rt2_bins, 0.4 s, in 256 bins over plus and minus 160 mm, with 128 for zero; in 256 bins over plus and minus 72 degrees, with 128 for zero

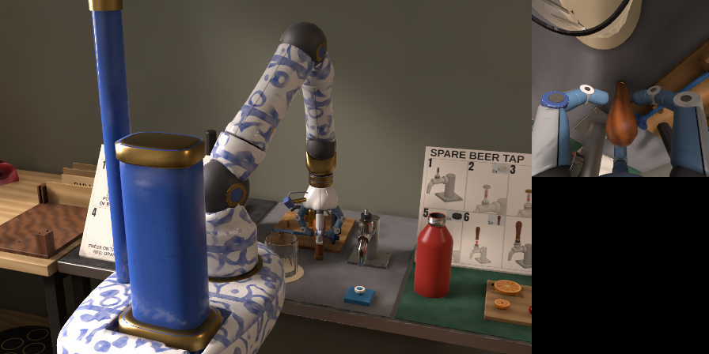R 438 -90 58, -1 0 -100, 96 27 -1, 36, tips 0 -26 132, 23 14 132, -22 13 132. Base. Camera -1066 -548 786, 87 35 -34, 37 -93 -1

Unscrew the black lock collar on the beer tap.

0 127 128 165 128 128 128 185 128 127 128 130 128 128 127 128 128 128 128 128
